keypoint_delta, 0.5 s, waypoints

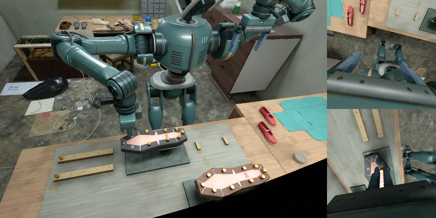R -88 472 322, 0 100 0, -21 0 98, 10. L 357 280 623, 0 100 0, -98 0 -22, 110. Base. Camera 1541, 5 73 68, 100 -7 0

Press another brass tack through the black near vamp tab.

R500525500498500510503500490 L500500500 B500500500
